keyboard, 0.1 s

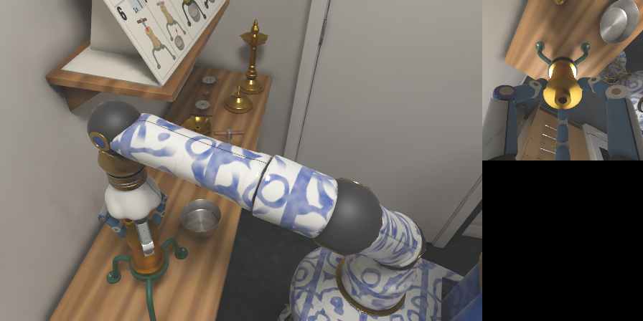R -156 568 391, 0 100 0, 100 0 -7, 53, tips 0 -35 146, 31 17 145, -29 17 145. Base. Camera 773, 3 69 72, 100 -5 0

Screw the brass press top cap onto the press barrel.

> s1 e4 x15
